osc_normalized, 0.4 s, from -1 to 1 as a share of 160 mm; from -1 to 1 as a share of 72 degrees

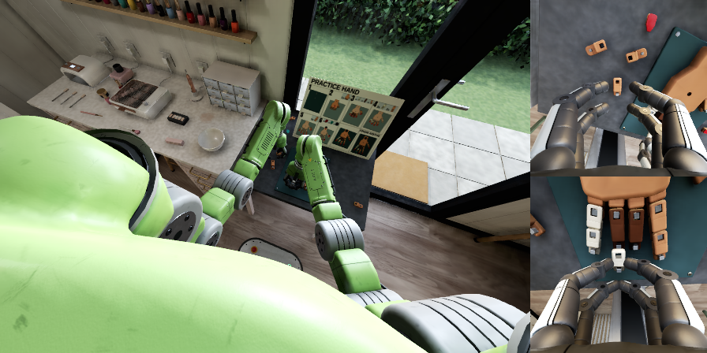R 449 32 48, -14 5 -99, -6 -100 -4, 12, tips 19 -13 146, 18 14 146, -18 5 145, -18 -5 145. L 544 164 88, 0 0 -100, 34 -94 0, 27, tips 19 22 146, 18 -22 146, -18 -22 146, -18 21 146. Base. Camera 91 24 797, 41 17 -90, 38 -93 0

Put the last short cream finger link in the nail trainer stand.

[0.028, -0.007, -0.044, 0.012, 0.007, 0.001, 1.00, 0.000, 0.000, 0.000, 0.000, 0.000, 0.000, 0.000, 0.000, 0.000, 0.000, 0.000, 0.000, 0.000, 0.000, 0.000, 0.000, 0.000, 0.000, 0.57, 0.000, 0.000, 0.000, 0.000, 0.000, 0.000, 0.000, 0.000, 0.000, 0.000, 0.000, 0.000, 0.000, 0.000, 0.000]
